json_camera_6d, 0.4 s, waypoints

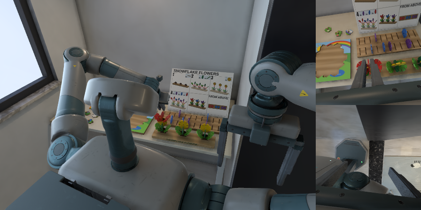R 227 160 514, 5 84 54, 89 20 -40, 128. L 22 16 1156, 22 39 90, 95 12 -29, 12. Base. Camera 845, -5 -84 -54
{"right": {"position": [0.227, 0.160, 0.514], "rotation": [0.444, -0.501, 0.743, 0.895, 0.199, -0.400], "gripper": 0.128}, "left": {"position": [0.022, 0.016, 1.156], "rotation": [0.216, -0.915, 0.340, 0.951, 0.117, -0.288], "gripper": 0.012}, "base": [0.000, 0.000, 0.000]}

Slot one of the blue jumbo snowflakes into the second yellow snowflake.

{"right": {"position": [0.228, 0.160, 0.514], "rotation": [0.444, -0.501, 0.743, 0.895, 0.200, -0.400], "gripper": 0.128}, "left": {"position": [0.087, 0.000, 1.185], "rotation": [0.217, -0.914, 0.342, 0.951, 0.119, -0.287], "gripper": 0.022}, "base": [0.000, 0.000, 0.000]}
